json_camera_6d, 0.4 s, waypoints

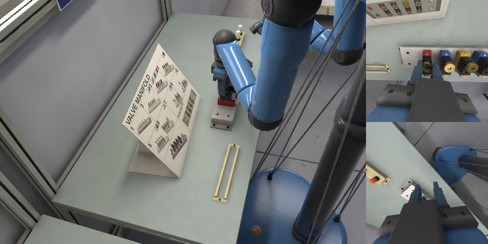R 358 -302 1345, 8 67 74, 64 53 -56, 33. L 160 -127 1248, 8 68 73, 47 -67 57, 25. Base. Camera 953, -9 -68 -73
{"right": {"position": [0.358, -0.302, 1.345], "rotation": [0.766, -0.516, 0.384, 0.638, 0.530, -0.559], "gripper": 0.033}, "left": {"position": [0.160, -0.127, 1.248], "rotation": [-0.880, -0.293, 0.374, 0.467, -0.674, 0.572], "gripper": 0.025}, "base": [0.000, 0.000, 0.000]}

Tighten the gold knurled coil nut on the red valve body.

{"right": {"position": [0.358, -0.302, 1.345], "rotation": [0.766, -0.516, 0.384, 0.638, 0.530, -0.559], "gripper": 0.033}, "left": {"position": [0.160, -0.127, 1.248], "rotation": [-0.575, -0.570, 0.587, 0.814, -0.470, 0.341], "gripper": 0.000}, "base": [0.000, 0.000, 0.000]}
